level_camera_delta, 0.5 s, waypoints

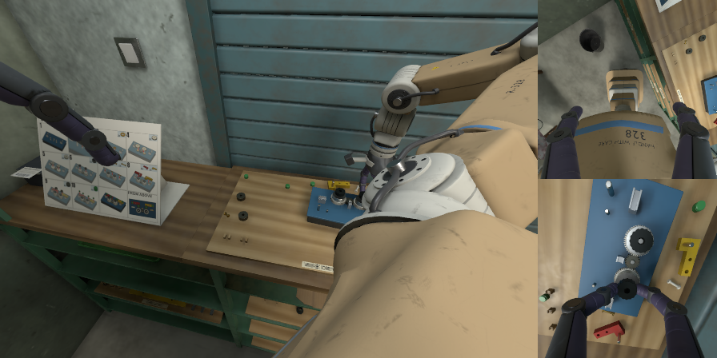R 281 452 462, 0 100 0, 6 0 100, 20, tips 0 -19 145, 0 18 146. L -189 106 102, 0 100 0, 58 0 81, 126, tips 0 75 146, 0 -74 147. Base. Head -54 40. Camera 543, 0 65 76, 100 0 0

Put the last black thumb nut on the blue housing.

R500502500500499500508t500497500i500504500 L500500500 B500500500 E500500
